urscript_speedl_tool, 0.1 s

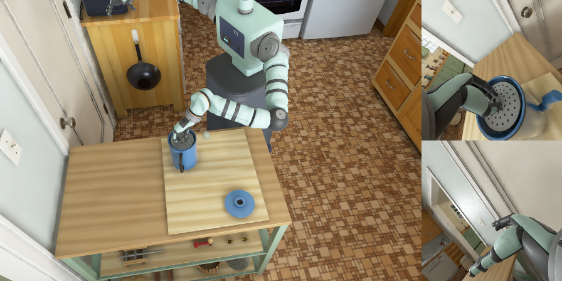R -369 701 1211, 37 13 -92, -92 -6 -38, 81, tips 13 -10 103, 18 89 104, 3 90 105. L -113 1000 773, 1 100 2, 85 -2 52, 11, tips 13 -28 104, 17 -53 105, 3 -52 105. Base. Camera 1168, 0 80 60, 100 0 0

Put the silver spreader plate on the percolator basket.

speedl(in_tool([0.000, 0.000, 0.000, 0.00, 0.00, 0.00]), a=5) # right
rq_move(0) # right
set_thumb([0.000, 0.000, 0.000]) # right
set_index([0.000, 0.000, 0.000]) # right
set_middle([0.000, 0.000, 0.000]) # right
speedl(in_tool([0.000, 0.010, 0.032, 0.00, 0.00, 0.00]), a=5) # left
rq_move(255) # left
set_thumb([-0.010, 0.017, 0.002]) # left
set_index([0.000, 0.000, 0.000]) # left
set_middle([0.000, 0.000, 0.000]) # left
set_base([0.000, 0.000, 0.00])
